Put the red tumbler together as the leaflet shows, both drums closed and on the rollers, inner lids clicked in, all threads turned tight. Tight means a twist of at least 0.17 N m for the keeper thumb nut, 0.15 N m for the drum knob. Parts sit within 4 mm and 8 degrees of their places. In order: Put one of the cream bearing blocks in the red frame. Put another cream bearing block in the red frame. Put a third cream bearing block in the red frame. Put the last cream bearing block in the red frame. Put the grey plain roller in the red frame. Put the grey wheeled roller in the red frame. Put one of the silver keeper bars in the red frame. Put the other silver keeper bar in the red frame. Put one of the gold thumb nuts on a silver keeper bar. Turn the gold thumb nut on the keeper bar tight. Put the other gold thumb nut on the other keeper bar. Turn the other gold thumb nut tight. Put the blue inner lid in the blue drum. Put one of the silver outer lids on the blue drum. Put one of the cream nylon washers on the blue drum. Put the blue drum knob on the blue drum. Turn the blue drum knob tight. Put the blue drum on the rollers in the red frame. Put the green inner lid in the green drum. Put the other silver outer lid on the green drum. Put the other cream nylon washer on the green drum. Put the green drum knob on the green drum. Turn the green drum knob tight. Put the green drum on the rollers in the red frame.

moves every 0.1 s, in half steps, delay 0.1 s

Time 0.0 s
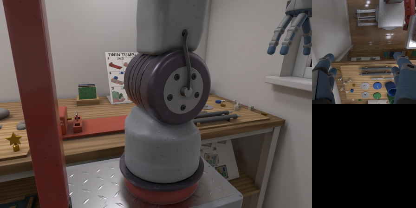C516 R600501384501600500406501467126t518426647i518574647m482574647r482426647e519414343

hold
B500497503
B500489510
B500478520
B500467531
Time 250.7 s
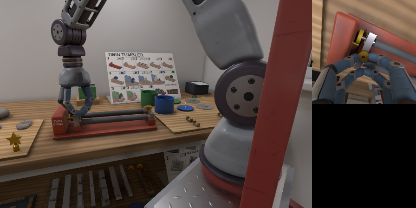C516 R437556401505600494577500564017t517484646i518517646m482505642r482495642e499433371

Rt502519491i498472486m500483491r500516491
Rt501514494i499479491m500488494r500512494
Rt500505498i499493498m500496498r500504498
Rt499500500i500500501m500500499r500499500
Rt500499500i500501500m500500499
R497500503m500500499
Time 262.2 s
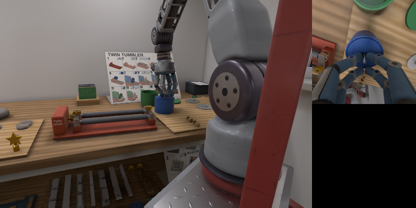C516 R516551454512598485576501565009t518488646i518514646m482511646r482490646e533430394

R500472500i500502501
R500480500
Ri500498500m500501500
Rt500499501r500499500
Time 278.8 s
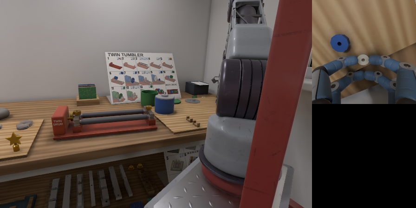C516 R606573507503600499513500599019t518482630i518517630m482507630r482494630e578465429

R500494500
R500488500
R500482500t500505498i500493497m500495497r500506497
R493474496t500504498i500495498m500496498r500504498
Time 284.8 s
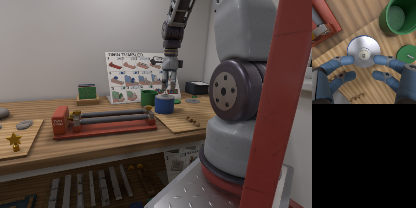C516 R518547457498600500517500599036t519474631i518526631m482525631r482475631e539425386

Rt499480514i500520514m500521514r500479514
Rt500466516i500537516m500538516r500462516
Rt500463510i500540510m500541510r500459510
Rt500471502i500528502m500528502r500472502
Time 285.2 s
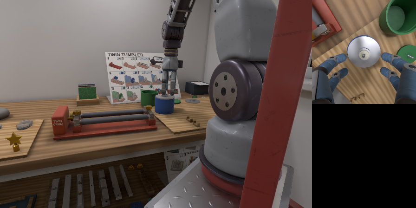C516 R518547457498600500517500599090t518448647i518554647m482554647r482446647e539425386

Rm500513499
Ri500504499
hold
R501498501t500502500i500499500m500498500r500501500
R509488506501492501500t500506500i500495500m500495500r500505500
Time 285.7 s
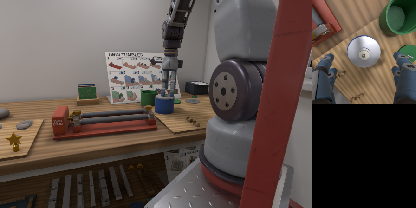C516 R518547457498600500517500599126t518426647i518574647m482574647r482427647e539425386

R520480514501482501500t500509500i500491500m500492500r500508500
R540480528500466500500t500510499i500490499m500490499r500510499
R557488539501452499500t500509499i500490499m500490499r500510499
R573496546503440500500t500507500i500490500m500490500r500510500
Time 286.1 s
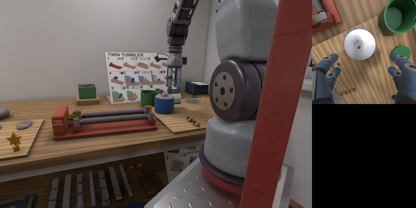C516 R524544461498600501497499600110t518437647i518563647m482563647r482437647e541425386

R581502551503432500500t500506500i500489500m500490500r500510500
R584506554504428499500t500505500i500489500m500489500r500511500
R581508554504428499500t500506500i500489500m500488500r500511500
R581512554504428499500t500507500i500489500m500488500r500511500
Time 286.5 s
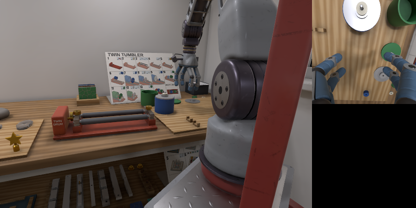C516 R542544472498600502449497586089t518445647i518550646m482551646r482449647e547428392

R583516553504428499500t500508500i500488500m500488500r500511500
R583518553506430497500t500508500i500488500m500488500r500512500
R583520553504430496500t500508500i500489500m500489500r500512500
R581520551504430496500t500509500i500495500m500495500r500505500
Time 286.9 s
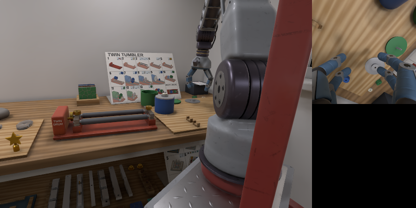C516 R560548484497600504413496548066t518455647i518536646m482537647r482463647e554433401

R580522553506430497500t500509500i500496500m500496500r500504500
R580526553506430497500t500510500r500502500
R578532551504432496500t500505500
R570534546504438496500t500501500
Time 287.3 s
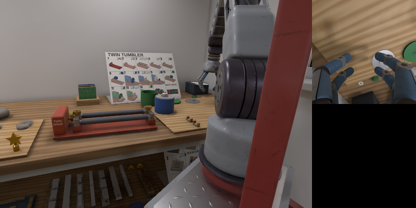C516 R578553495497600505400497498050t518466647i518532646m482532647r482468647e563441411

R561534540504446496500t500504499i500494499m500493499r500507499
R544534529503462497500t500502500i500499500m500499500r500501500
R526532517501478499500t500504499i500496499m500496499r500504499
R511518506501490499500t500500501i500503500m500503500r500497500
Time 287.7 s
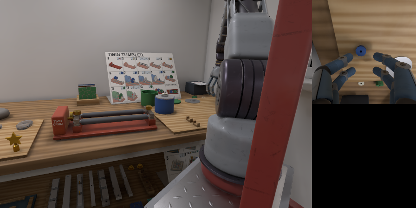C516 R589560503497600506407499464044t518469646i518528646m482528646r482471646e570450420

R503506503t500500501
Rt500499501i500503501
hold
R500502500t500503499i500499500m500499500r500502500
R501512499i500498500r500502500
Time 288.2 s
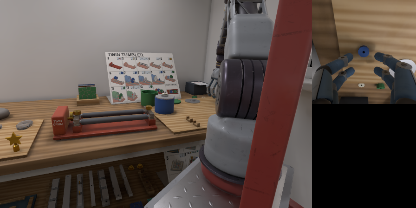C516 R590562504497600506408500461046t518469647i518531647m482531646r482469646e571452421

R501522499500502500500t500507499i500493499m500493499r500507499
R500524500t500501500i500498500m500498500r500502500
R500524500t500503500i500496500m500496500r500504500
R500520500t500498501i500501501m500501501r500498501
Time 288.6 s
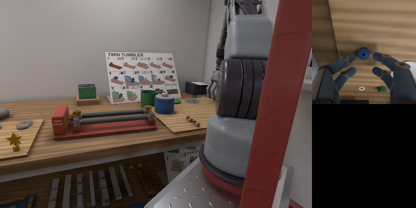C516 R590566504497600506407500462037t518474646i518527646m482527646r482474646e571453422

R500514500t500498500i500501500
Rr500498500
Ri500501500m500501500
hold
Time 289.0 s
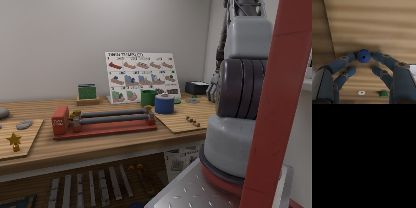C516 R590569504497600506407500462039t518472647i518527646m482527647r482472647e571455423

hold
Rt500503500i500497500m500496500r500503500
Rt500505500i500495500m500495500r500505500
Ri500495500m500495500
Rt500505500i500495500m500495500r500505500
Rt500505500i500495500m500496500r500505500
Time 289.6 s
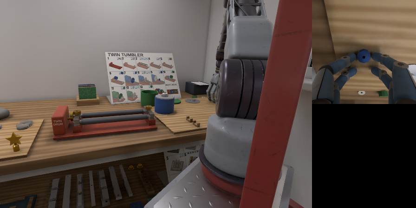C516 R590569504497600506407500462032t518476646i518524647m482524647r482476646e571455423

Rt500503499i500495499m500495499r500504499
Rt500504499i500493498m500493498r500506498
Rt500505498i500492497m500493498r500506498
R500496500t500505499i500493498
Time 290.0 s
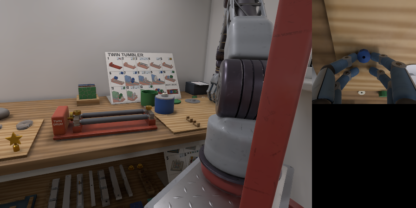C516 R590569504497600506407500462026t518479646i518521646m482518646r482481646e571455423

R500490500
R500480500
R500472500
R489464492500496500500
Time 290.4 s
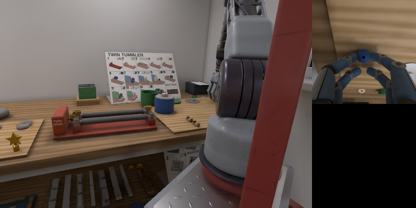C516 R590566504497600506407500462025t518480646i518520646m482513645r482485644e571454422

R469454483500488500500
R442444468500476500500
R413444454499464499500
R395446442497458500500
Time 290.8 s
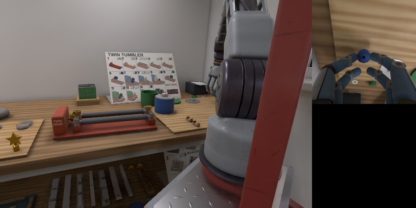C516 R584557500497600506411500453025t518480646i518520646m482513645r482485644e567446416

R387452438497456500500
R386456436499454501500
R382462438499452501500
R382466438499452501500
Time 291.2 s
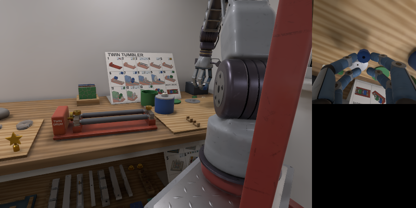C516 R560546487496600504431500427025t518480646i518520646m482513645r482485644e555434403

R382470438499452501500
R382472435499452501500
R382478435499452501500
R383488436499452501500
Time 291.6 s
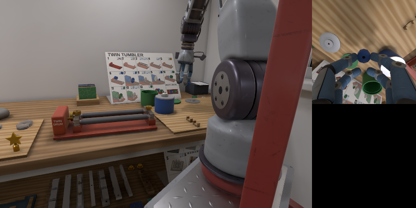C516 R534539473495600502462500407025t518480646i518520646m482513645r482485644e545427391

R383498439500454503500
R402514449500462503500
R434530464500474503500
R466532481499486501500
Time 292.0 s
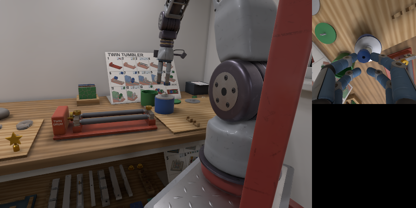C516 R509539460494600501494500400025t518480646i518520646m482513645r482485644e537425384

R487516493499494501500
R497504500
hold
hold
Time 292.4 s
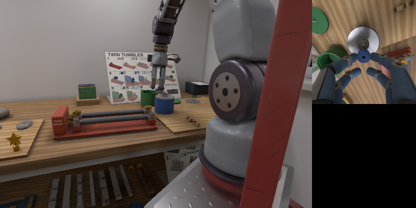C516 R505543457493600500502500400025t518480646i518520646m482513645r482485644e535426385

R508500500
R517500500503500500500
R521500498504500499500
R518502498
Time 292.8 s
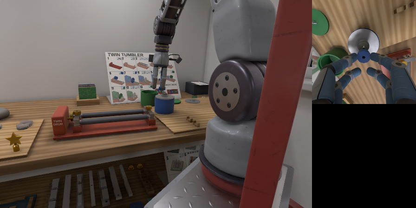C516 R506543457493600500501501400025t518480646i518520646m482513645r482485644e536425385

R513504501501500499500
R506506500
R500510500
R500512500
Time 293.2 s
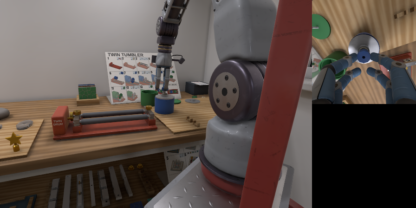C516 R509544457494600502501502400025t518480646i518520646m482513645r482485644e537425384

R500512500
R500512500
R500508500
hold
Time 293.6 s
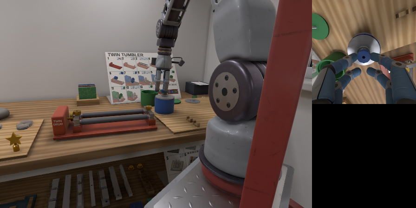C516 R509546457494600502501502400025t518480646i518520646m482513645r482485644e536426386

hold
R500502500500502500500t500507498i500491498m500497499r500503499
R500502500500508500500t500514495i500482494m500488495r500512495
R500504503500518500500t500521491i500471488m500479490r500522490
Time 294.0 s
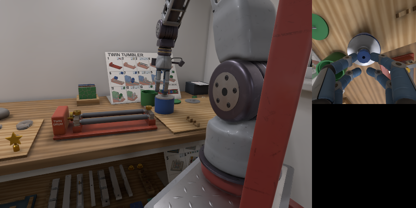C516 R509547457494600502500502400024t518480646i518520646m482512644r482487644e536426386

R500506506500530500500
R502506507500552500500t500520492i500474489m500488494r500512495
R503508511500576500500t500517494i500477491m500491496r500508497
R506510511500596500500t500515495i500479493m500494498r500506498
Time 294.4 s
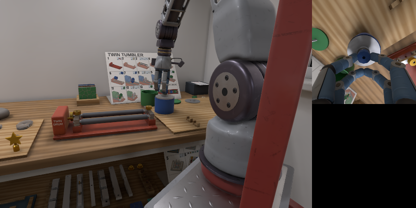C516 R509547459495600504470502405022t518481646i518519646m482505641r482494641e536426386

R510510513500608500500t500513495i500481493m500495498r500505498
R511508511500614500500t500512496i500483495m500497499r500503499
R514508508500616500500t500511497i500485496m500499500r500501500
R517508505501616501500t500510497i500486496r500500501
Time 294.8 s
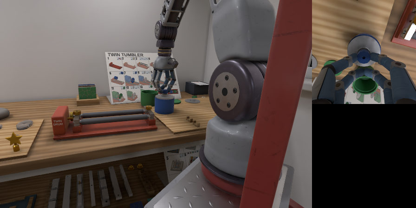C516 R512547461499600506411502455023t518481646i518519646m482506642r482493642e536426387

R517508503503616500500t500510497i500488497m500501500r500499500
R517508500501616499500t500508497i500489497m500502500r500498500
R517508494500616500500t500507498i500491498m500503501r500497501
R515508493500616500500
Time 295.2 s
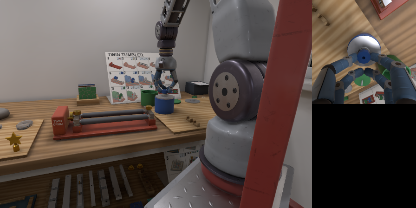C516 R515547462504600505408502538023t518480646i518519646m482508643r482492643e536426388

R514508489501614499500t501511496i500486496m500497499r500503499
R511508486501614499500t501512496i500484495m500494498r500506498
R507506484501616499500
R503506483499616499500
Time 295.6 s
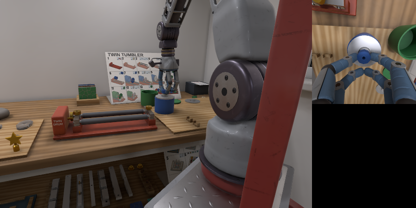C516 R518547459506600500468502595023t519481646i518520646m482506643r482493643e536426388

R500506483499616499500t500511497i500485496m500498499r500502499
R497506483501616499500t500510497i500487496m500500499r500500499
R493506485501616499500t500509497i500488497m500501500r500499500
R489506486499616499500i500489498m500501501
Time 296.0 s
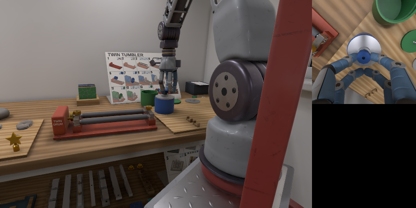C516 R518547455504600496551501586023t519480646i518519646m482507642r482492643e537426387

R486506489499616499500t500510497i500488497m500499500r500501500
R486506492499614499500t500511497i500485496m500497499r500503499
R484506496500614500500i500486496m500498499r500502499
R484506499500616500500t500510497i500487496m500499500r500501500
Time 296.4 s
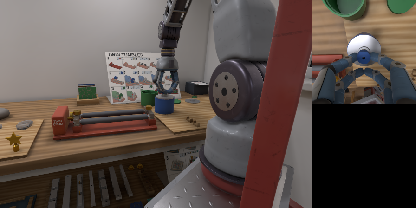C516 R515547453499600494598502519023t519480646i518519646m482507643r482493643e537426386

R483506503499616499500t500509497i500489497m500501500r500499500
R483506506499616499500t500508498i500491498m500503501r500497501
R486504509500612500500t500507498i500492498m500504501r500496501
R489502509499594501500
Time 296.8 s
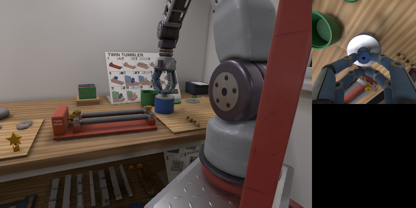C516 R511547454495600497579502438024t518480646i518520647m482508643r482491643e537426386

R493500507499572501500m500501501
R496500504500540500500t500509497i500488496m500498499r500502499
R499502501500514500500t500511497i500486496m500495498r500505499
hold
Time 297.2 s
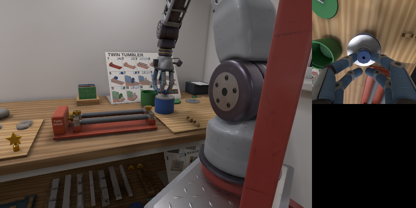C516 R510547455494600499545502411024t518480646i518520647m482509644r482490643e537425386

Rt500510497i500487496m500498499r500502499
Rt500507498i500490497r500499500
Rt500502499i500497499m500501500r500499500
R500502500499496501500t500499500i500501500
R501502499499484501500r500499500
R503500494500468500500t500499500m500502500
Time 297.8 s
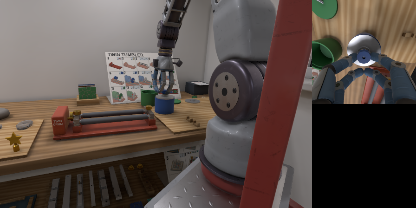C516 R510547455493600499546502411025t518480647i518521647m482507643r482492643e537426386

R504500493500446500500t500499500i500501500r500498500
R507500493500426500500t500497500i500503500m500504501r500496501
R511500491500408500500t500493500i500506500m500511502r500489502
R515498493500396500500i500506500m500514503r500486503
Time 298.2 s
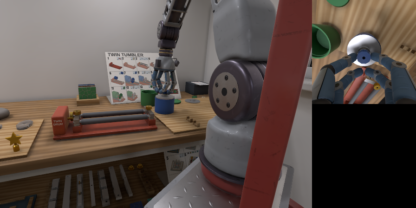C516 R511547454494600497576502435029t518478647i518523647m482510643r482490643e537426386

R516500496500392500500t500497500i500503500m500513503r500488503
R516500501500390500500m500509502r500492502
R516500504499390499500m500505501
R514500505499390499500r500497500
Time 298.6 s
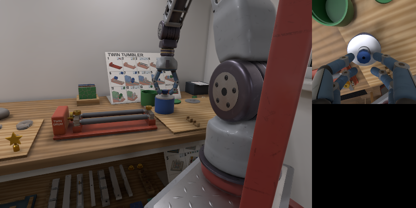C516 R514547453499600494600502509039t518472647i518527647m482524646r482476646e537426386

R513500507500390500500m500502500
R511498511500390500500
R510498513500392500500
R506500514500392500500
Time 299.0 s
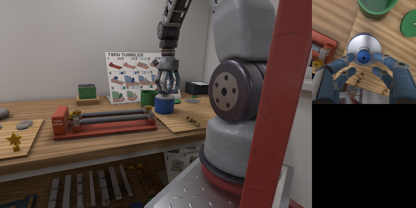C516 R517547455505600495561501579039t518472647i518527647m482527646r482473646e537426387

R503500517500390500500
R500500517500390500500
R496498516501390501500
R492498514501390501500
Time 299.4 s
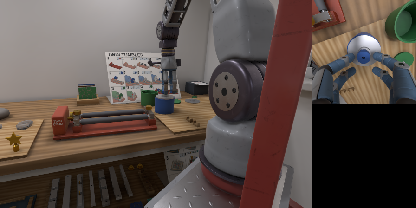C516 R518547458507600500484501599039t518472647i518527647m482527646r482473646e536426387

R490500513500390500500
R489500511500390500500
R487500507500390500500
R484498504501390501500
